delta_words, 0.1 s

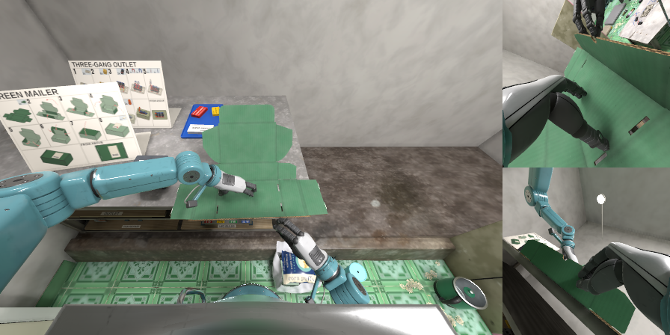R 84 504 180, -61 40 69, -29 -92 28, 6, tips 15 38 124, 21 56 126, 4 61 128. L -52 526 315, 2 97 26, -100 3 -1, 96, tips 15 10 123, 21 -101 125, 4 -107 126. Base. Head 0 50. Camera 1391, 0 77 64, 100 0 0

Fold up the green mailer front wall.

R right 27 down 4 near 5 tipnear 6 ccw 11 tipright 10 close 2t500500500i500500500m500496498 L left 3 down 12 near 3 tipnear 1 tipleft 1 close 12t503495502i504511502m500500500 B500500500
